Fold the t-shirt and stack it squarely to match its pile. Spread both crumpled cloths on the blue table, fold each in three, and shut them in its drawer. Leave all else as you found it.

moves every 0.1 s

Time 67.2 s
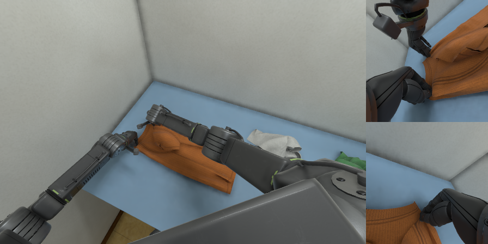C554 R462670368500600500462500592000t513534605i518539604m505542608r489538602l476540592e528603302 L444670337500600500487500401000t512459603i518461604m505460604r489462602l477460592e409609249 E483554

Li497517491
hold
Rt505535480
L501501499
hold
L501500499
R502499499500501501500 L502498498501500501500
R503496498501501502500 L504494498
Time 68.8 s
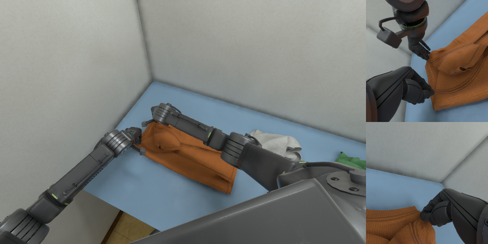C555 R468659365488599505467491594000t512536605i518539604m503543607r489538602l476540592e544609299 L452657334490599504483502401000t512459603i518462604m505460604r489462602l477460592e408609247 E483554

R518477492503505511500 L522474490503504510500t502491496i499504498m499502499r500496500l500496500
R519477491503505511500 L523475489503505511500t502494498i499502499m499501499
R521478491503506511500 L524476489503505512500t500499499i500501500m498499500
R522479490503506511500 L525477489503505512500i500501500
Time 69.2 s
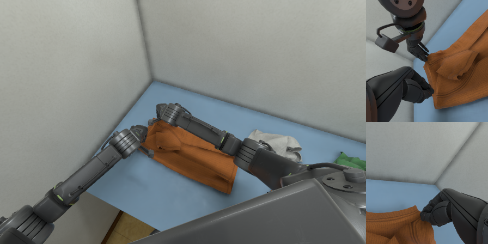C555 R473652363477597509474485595000t512536605i518539604m503543607r489538602l476540592e554612296 L458649331479598508478504402000t512460603i519458605m504460605r489458602l477457592e410610249 E483554

R523479490503506512500e531505487 L527478489503505511500t500502500i500501500m499499501e511499514
R523480490503505511500 L532477490504506510500t500503500i501500500m499498501e506488525
R520484491502504509500 L534479491504507507500t500502500e489452553
R515488493501503507500 L520487492502504507500e478422569
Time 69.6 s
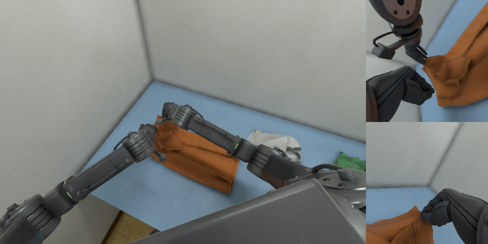C555 R480646361466593514482479596000t512536605i517539604m502543607r489538602l476540592e563614291 L468641328469594514471505404000t511461602i520459605m502459605r489458602l477456592e412607257 E483554

R512491494501503505500 L506493493500501506500t500500499m500499501e480420563
R510493495501502504500 L498497494499499505500e492433548
R509493495501502504500 L502495494499500504500e503445538
R507493495501501504500 L505494495500501503500e507457529
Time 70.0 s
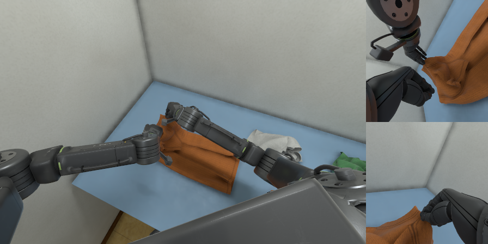C555 R483643359461591516486477596000t512536605i517539604m502543607r489538602l476540592e568615288 L471639326464592516469504405000t511462602i520459605m502458606r489458602l477456592e408584275 E483554

Le506472518
R502498498 L501498498500500501500
hold
L499500499m500500499
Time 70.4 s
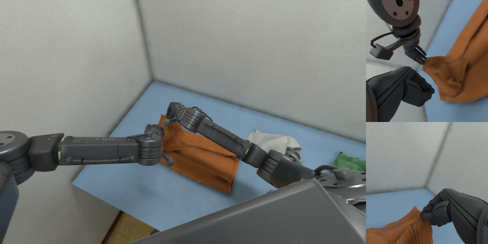C555 R484642358459590517487476596000t512536605i517539604m502543607r489538602l476540592e569615287 L471639326462591516469504405000t511462602i520459605m502458606r489458602l477456592e409577279 E483554

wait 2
Lm500501500
hold
L499500499m501501500
hold
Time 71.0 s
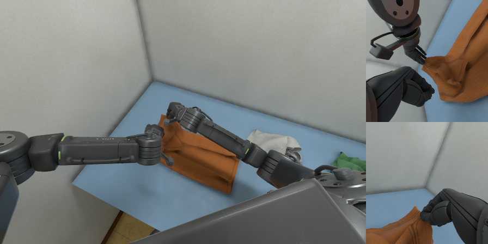C555 R484643358459590517487476596000t512536605i517539604m502543607r489538602l476540592e569615287 L471639326462591516469504405000t511462602i520459605m503458605r489458602l477456592e409577279 E483554

hold
hold
hold
B499499500
B495494500
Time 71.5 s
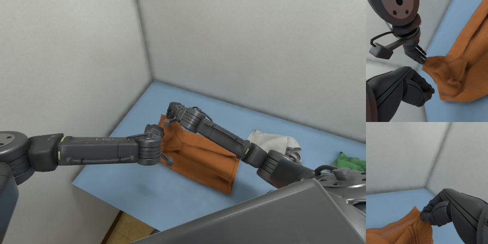C555 R484643358459590516487476596000t512536605i517539604m502543607r489538602l476540592e569615287 L471639326462591516469504405000t511462602i520459605m503458605r489458602l477456592e409577279 E483554

R500499499 B488484500
B479473500
L505498497 B470463500
B464455500
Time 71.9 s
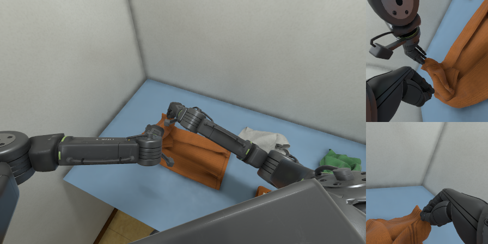C555 R485643358460590516487477596000t512536605i517539604m502543607r489538602l476540592e571615286 L472639325463591516469504405000t511462602i520459605m503458605r489458602l477456592e411577279 E483554

B460451500
B460450500
B462452500
B466457500
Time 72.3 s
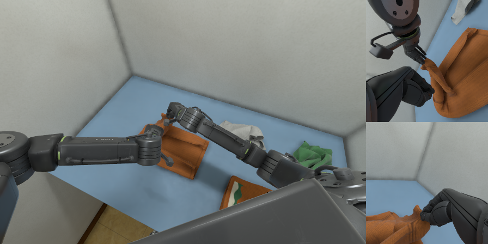C554 R484642359459590517487476596000t512536605i518539604m502543607r489538602l476540592e568615288 L471639326462591516469504405000t511462602i520459605m503458605r489458602l477456592e409577280 E483554

B472465500
B480475500
B489487500
hold
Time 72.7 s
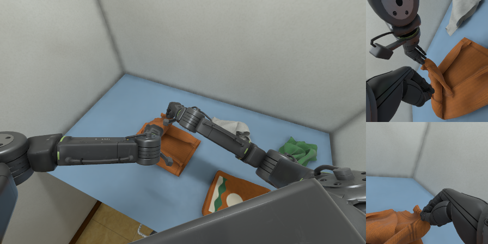C554 R483642359459590517487476596000t512536605i517539604m502543607r489538602l476540592e566615288 L470639326462591516469504405000t511462602i520459605m503458605r489458602l477456592e407577280 E483554

hold
hold
hold
hold
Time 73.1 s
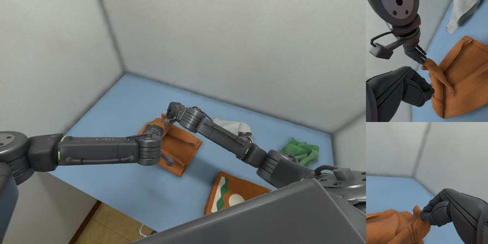C555 R484643358459590516487476596000t512536605i517539604m502543607r489538602l476540592e570615287 L471639325462591516469504405000t511462602i520459605m503458605r489458602l477456592e410577279 E483554

hold
hold
hold
hold
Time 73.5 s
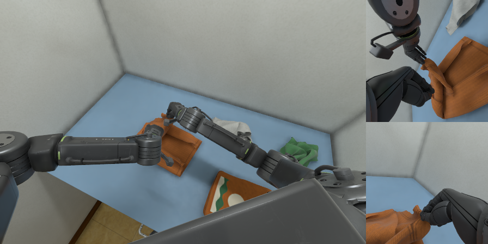C555 R484643359459590517487476596000t512536605i517539604m502543607r489538602l476540592e569615288 L471639326462591516469504405000t511462602i520459605m503458605r489458602l477456592e409577279 E483554

hold
hold
hold
hold
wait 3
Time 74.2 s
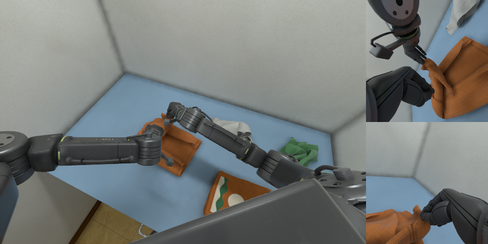C555 R484643359459590517487476596000t512536605i517539604m502543607r489538602l476540592e569615287 L471639325462591516469504405000t511462602i520459605m503458605r489458602l477456592e409577279 E483554

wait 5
B500501499
R499499498500499500500 L500499497500499500500 B501502497
R497499497 L499499496e502493504 B502503494
R496499496500498500500 L498500495500498500500e504486508 B503504492
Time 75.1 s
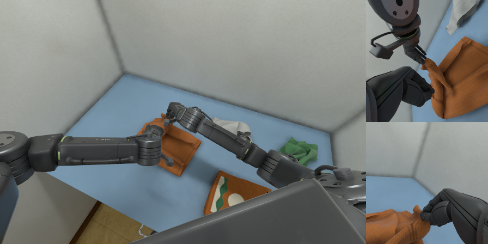C555 R484642358459590516487476596000t512536605i517539604m502543607r489538602l476540592e569615288 L471639325462591516469504405000t511462602i520459605m503458605r489458602l477456592e409577280 E483554

R495500495500497500500 L498500494500498500500e505479511 B504505489
R494499494500497500500 L498499493500497500500e507475513 B505507487
R493499492500496500500 L497499491500496500500e510473514 B506508485
R492499491500496500500 L497499490500496500500t499500500e511472514 B507509483
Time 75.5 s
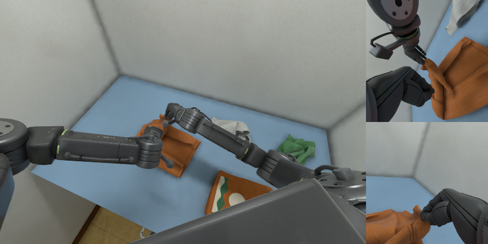C555 R482642357458590515484476596000t512536605i517539604m502543607r489538602l476540592e568615288 L470639323462591515472504404000t511462602i520459605m503458605r489458602l477456592e411570283 E483554

R491499490500495500500 L496499489500495500500e515469515 B507510481
R491499491500495500500 L497499489500495500500e517468515 B507511480
R491499490500494500500 L497499487500494500500e519470514 B508511478
R490499488500494500500 L497499486500494500500e522471513 B509512477
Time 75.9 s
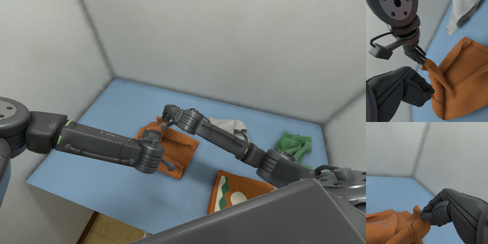C555 R479642354458590513478476595000t512536605i517539604m502543607r489538602l476540592e569614288 L469639320461591513477504403000t511462602i520459605m503458605r489458602l477456592e416560288 E483554

R490500488500494500500 L497499486500494500500e523471512 B509512476
R489500488500494500500 L497499486499493500500e524473511 B509513476
R490499487500494500500 L497499485499493500500e525476509 B509513475
R490499486500493500500 L497499485499493501500e524478508 B510513475
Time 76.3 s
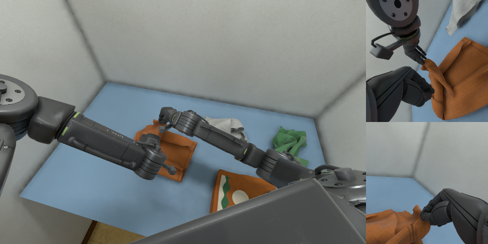C555 R476642350457590510472476593000t512536605i517539604m502543607r489538602l476540592e568614288 L468639315461591510485504401000t511462602i520459605m503458605r489458602l477456592e423551291 E483554

R490499486500493500500 L497499485500494501500e524480507 B510513475
R491499487500494500500 L498500486500494500500e525482506 B509512475
R491499487500494500500 L498500486500494500500e524484505 B508512476
R492499486500494500500 L499499486500494500500e521486504 B508512477
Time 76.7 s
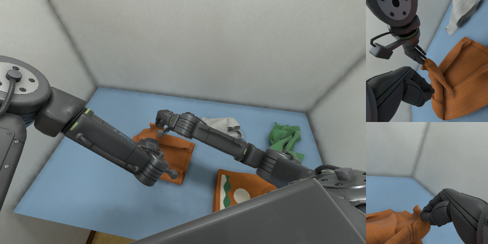C555 R473643346457590507465477591000t512536605i517539604m502543607r489538602l476540592e568614288 L468640311460591507491504400000t511462602i520459605m503458605r489458602l477456592e431546293 E483554

R492499487500494500500 L500499486500494500500e520488503 B508512479
R492499488500495500500 L499499487500494500500e518491502 B508510480
R493500490500495500500 L499500488500495500500e516491502 B507509481
R495499490500496500500 L500499490500496501500e516494501 B507509483
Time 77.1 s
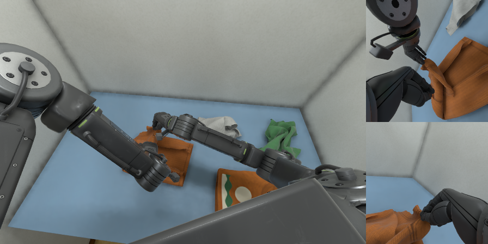C555 R471642342456590504460477589000t512536605i517539604m502543607r489538602l476540592e568614289 L468639307460591505498504400000t511462602i520459605m503458605r489458602l477456592e438542295 E483554

R496499491500496500500 L500499490500496501500e514495501 B506508485
R495499491500496500500 L500499491500496500500e510495501 B505507488
R496499493 L500500492e509495501 B503505490
R497499494500498500500 L500500494500498500500 B502504492
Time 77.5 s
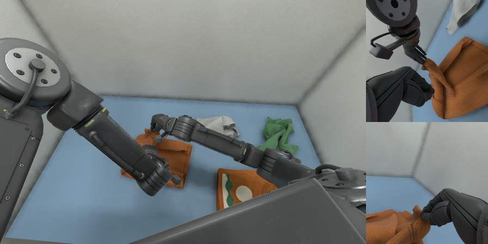C555 R469643340456590502456477587000t512536605i517539604m502543607r489538602l476540592e568614289 L467639304459591503502504400000t511462602i520459605m503458605r489458602l477456592e442541295 E483554

B502503494
R499499497500499501500 L500499497
R499500498
hold
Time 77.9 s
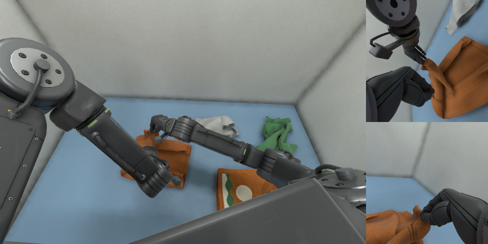C555 R468643339456590501455476586000t512536605i517539604m502543607r489538602l476540592e568614289 L467639303459591503503504400000t511462602i520459605m503458605r489458602l477456592e443541295 E483554

Lt500500499i499500500
hold
R500499499
hold
hold
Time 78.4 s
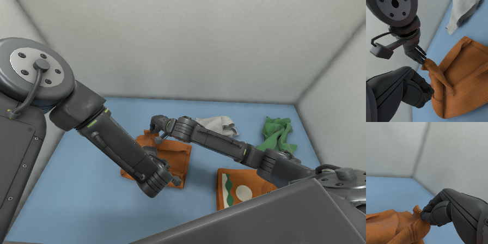C555 R468643339455590501455476586000t512536605i517539604m502543607r489538602l476540592e568614289 L467639303459591503503504400000t511463601i519459605m503458605r489458602l477456592e442541295 E483554

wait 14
Li501500500
hold
hold
Li500499500
hold
hold
L493500501500501498500t500501501r500499500l500499500e484500499
L484502503499503495500t500509502i502491503m499492501r500492501l498492501e468502496
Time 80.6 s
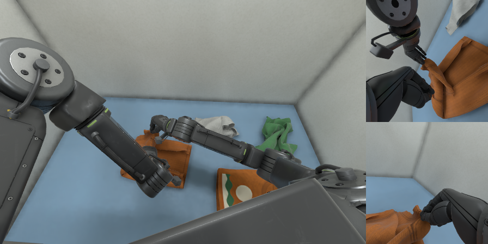C555 R468643339455590501455476586000t512536605i517539604m502543607r489538602l476540592e568614289 L467639304459591503502504400000t511463601i519461605m503458605r489458602l477456592e442541295 E483554

L470504507498505491500t500522502i502478504m498478503r500482501l499481501e446501490
L458506510498507488500t500528501i501472502m500478501r500476500l500477500e425502481
L451506512497508486500t500521500m501485499r500481499e410504469
L447506512497509485500i499487498m501490498l501490499e404508456
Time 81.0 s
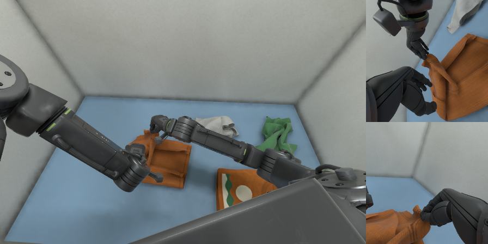C555 R468643339455590501455476586000t512536605i517539604m502543607r489538602l476540592e568614289 L456641307470595502496501400038t511488603i520437608m502437607r489436603l476434592e421541290 E483554

L447507512498510485500t501503500i498494498l501495499e407510446
L447507512498510484500i498498499e418510440
L447507513498509484500t501499501e432511439
L448506513498509485500e446508443
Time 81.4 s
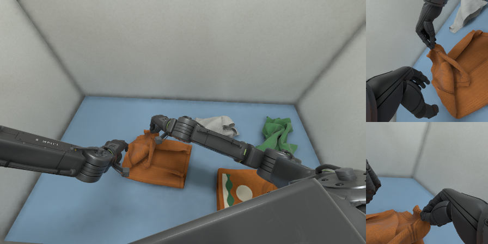C555 R469643339456590501455476586000t512536605i517539604m502543607r489538602l476540592e569614289 L443643311485599502487500401047t511491603i519431606m503432606r489432602l477430591e394544273 E483554

L456505511498508488500m501500500e461509453
L467504508499506490500i500500499e474509465
L481502504t501499500i499501499e484508477
L491500502e492505488
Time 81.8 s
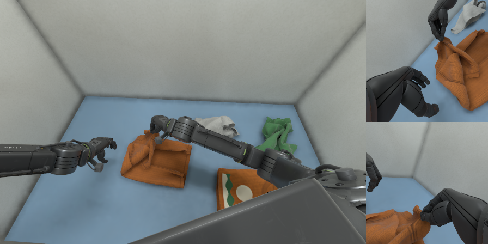C555 R469643339456590501455476586000t512536605i517539604m502543607r489538602l476540592e569614289 L429646315499600500478500402046t512490604i518432605m504431606r489432602l477429591e384547260 E483554

Le498501497
hold
hold
hold
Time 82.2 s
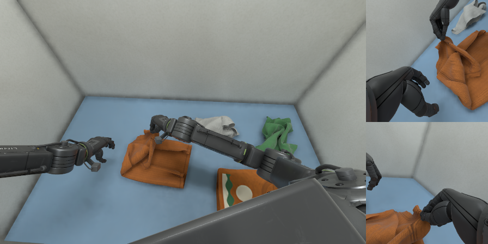C555 R469643339456590501455476586000t512536605i517539604m502543607r489538602l476540592e569614289 L428645315500600500478500402045t512490604i517432605m504431606r489432602l477429591e383547258 E483554

hold
L501500499e498506497
Le492517487
Le488527477
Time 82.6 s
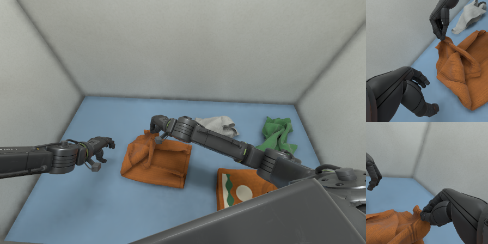C555 R469643339456590501455476586000t512536605i517539604m502543607r489538602l476540592e569614289 L428645315500600500478500402045t512490604i517432605m504431606r489432602l477429591e382548257 E483554

Le487534472
Le489536471
Le491538470
Le495539472
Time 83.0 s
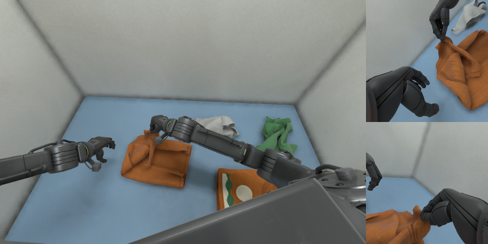C555 R469643339456590501455476586000t512536605i517539604m502543607r489538602l476540592e569614289 L428646315500600500478500402045t512490604i517432605m504431606r489432602l477429591e378560248 E483554

Le497538472
Le500538473
Le503538475
Le506538476
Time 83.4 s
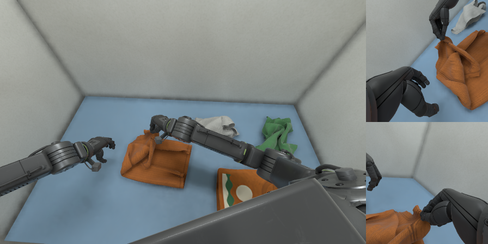C555 R469643339456590501455476586000t512536605i517539604m502543607r489538602l476540592e569614289 L428646315500600500478500402045t512490604i517432605m504431606r489432602l477429591e378572240 E483554

Le508538477
Le511539478
Le514540478
Le518541479
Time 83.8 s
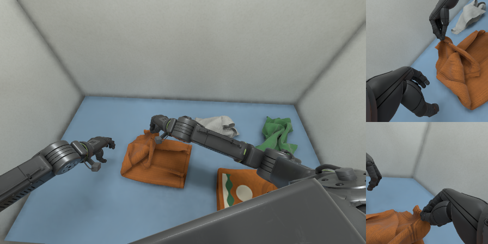C555 R469643339456590501455476586000t512536605i517539604m502543607r489538602l476540592e569614290 L428646315500600500478500403045t512490604i517432605m504431606r489432602l477429591e381584232 E483554

Le523544479
Le522537483
hold
hold
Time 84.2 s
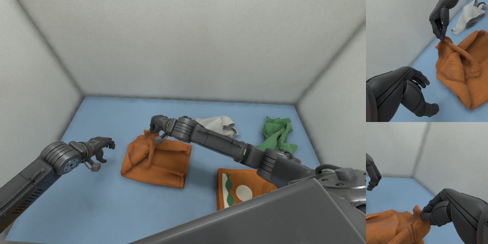C555 R469643339456590501455476586000t512536605i517539604m502543607r489538602l476540592e569614290 L428646315500600500478500403045t512490604i517432605m504431606r489432602l477429591e387596226 E483554

hold
hold
hold
L501500501500502500500
L502501503500505500500
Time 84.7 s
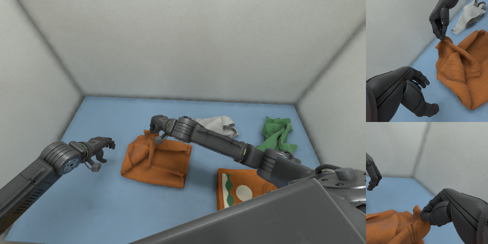C555 R469643339456590501455476586000t512536605i517539604m502543607r489538602l476540592e569614290 L428646315500600500477500403045t512490604i517432605m504431606r489432602l477429591e387596226 E483554

L503502506500510500500
L504504509500513500500
L504506511500517500500
L505507513500520500500
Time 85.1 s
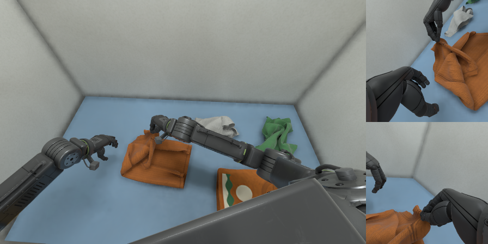C555 R469643339456590501455476586000t512536605i517539604m502543607r489538602l476540592e569614289 L429648318500600500463500407045t512490604i517432605m504431606r489432602l477429591e387596229 E483554

L506507514500522500500
L506507515501523500500
L506507515501523500500
L506507515501523500500
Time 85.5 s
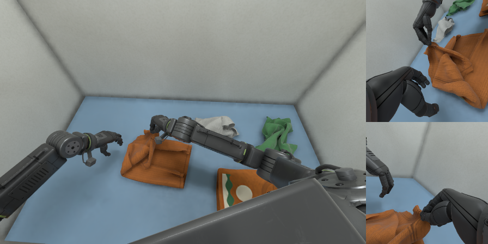C555 R469643339456590501455476586000t512536605i517539604m502543607r489538602l476540592e569614289 L430650323500600500441500420045t512490604i517432605m504431606r489432602l477429591e389595236 E483554

L506507515500522500500
L506508515500522500500
L506507515500523500500
L506507514501523500500
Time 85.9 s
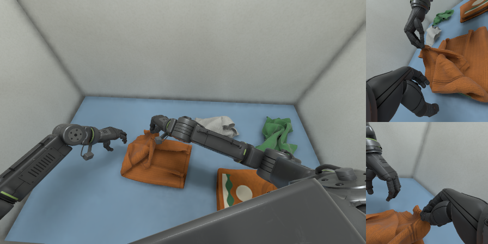C555 R469643339456590501455476586000t512536605i517539604m502543607r489538602l476540592e569614289 L432653327500600500425500434045t512490604i517432605m504431606r489432602l477429591e392596244 E483554

L506506513501521500500
L506506511501518500500
L505504509500515500500
L504503507500511501500
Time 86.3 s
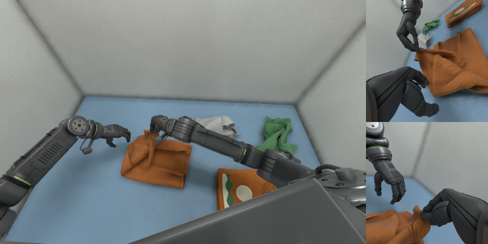C555 R469643339456590501455476586000t512536605i517539604m502543607r489538602l476540592e569614289 L434655332501600500411500454045t512490604i517432605m504431606r489432602l477429591e396596252 E483554

hold
hold
L500500499500501500500
hold
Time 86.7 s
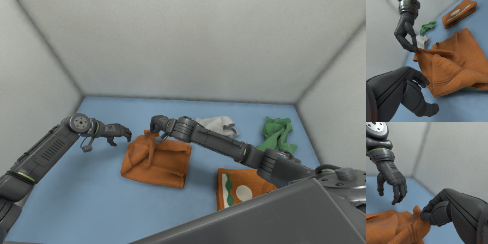C555 R469643339456590501455476586000t512536605i517539604m502543607r489538602l476540592e569614289 L434656333500600500410500457045t512490604i517432605m504431606r489432602l477429591e398596254 E483554

hold
L501499499
L502500500500501500500t500494500i500505500m500506499r500505500l500506500
L503503500500502500500
L504507501500504500500i500505500r500505500l500506500
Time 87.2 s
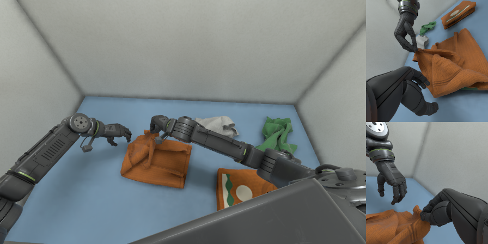C555 R469643339456590501455476586000t512536605i517539604m502543607r489538602l476540592e569614289 L434656333500600500409500458041t513487604i517434605m504434605r489434602l477432591e398596254 E483554

L505512502500507500500t500496500i500505500m500505500r500505500l500505500
L505515503501509500500
L506516504501510500500t500497500
L506517504501510500500t500497500m499500500
